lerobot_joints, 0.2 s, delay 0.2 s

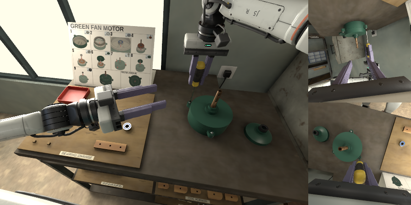R joints 99 2 -102 45 -76 89 -146, 593 -50 175, -1 -1 -100, -13 99 0, 29. L joints 26 68 -53 130 -157 -2 -145, 437 70 224, 54 -84 -6, 84 54 0, 60. Torso joints 367. Base. Head 12 49. Camera 146 16 533, 64 14 -75, 21 -98 0
{"right_j1.pos": 99.0, "right_j2.pos": 2.0, "right_j3.pos": -101.7, "right_j4.pos": 44.6, "right_j5.pos": -75.6, "right_j6.pos": 89.0, "right_j7.pos": -146.0, "right_grip.pos": 23, "left_j1.pos": 25.9, "left_j2.pos": 68.4, "left_j3.pos": -53.1, "left_j4.pos": 130.2, "left_j5.pos": -156.6, "left_j6.pos": -2.3, "left_j7.pos": -144.5, "left_grip.pos": 47, "t1.pos": 367.0, "forward.pos": 0.0, "left.pos": 0.0, "turn_left.pos": 0.0, "pan.pos": 12.0, "tilt.pos": 48.8}

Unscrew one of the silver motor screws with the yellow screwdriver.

{"right_j1.pos": 100.1, "right_j2.pos": 2.2, "right_j3.pos": -102.8, "right_j4.pos": 45.3, "right_j5.pos": -74.2, "right_j6.pos": 88.9, "right_j7.pos": -138.7, "right_grip.pos": 0, "left_j1.pos": 25.8, "left_j2.pos": 68.4, "left_j3.pos": -53.0, "left_j4.pos": 130.2, "left_j5.pos": -156.6, "left_j6.pos": -2.3, "left_j7.pos": -144.5, "left_grip.pos": 47, "t1.pos": 367.0, "forward.pos": 0.0, "left.pos": 0.0, "turn_left.pos": 0.0, "pan.pos": 12.0, "tilt.pos": 48.8}
